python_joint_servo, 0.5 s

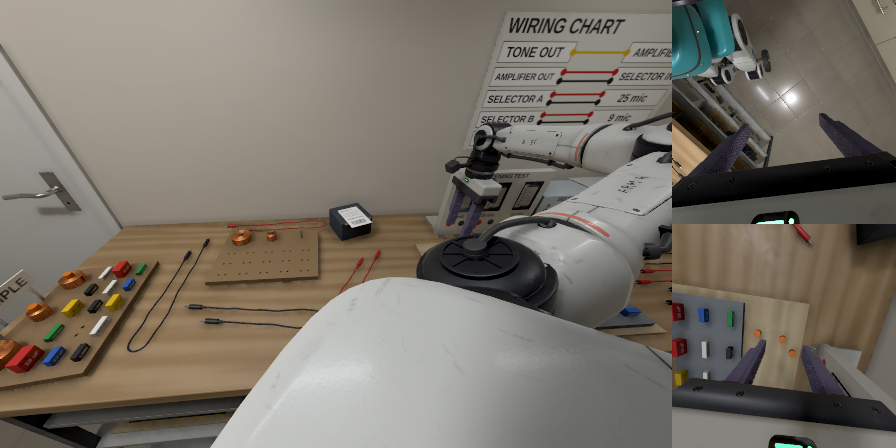R joints 69 136 -87 83 -73 80 -83, 19 -723 968, 1 0 -100, 49 -87 0, 67. L joints 144 77 -102 126 125 -115 55, 270 330 1142, 0 0 -100, 0 100 0, 128. Torso joints 370. Base. Head -64 35. Camera 108 -79 1357, 36 -74 -57, -90 -44 0
right.servo_j([1.202, 2.366, -1.515, 1.443, -1.275, 1.401, -1.452])
right.gripper.move(0.067)
left.servo_j([2.515, 1.351, -1.782, 2.193, 2.187, -2.010, 0.962])
left.gripper.move(0.128)
torso.move(0.370)
base.move(0.000, 0.000, 0.000)
head.move(-1.121, 0.607)

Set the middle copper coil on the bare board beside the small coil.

right.servo_j([1.281, 2.373, -1.622, 1.068, -1.264, 1.452, -1.840])
head.move(-1.119, 0.607)
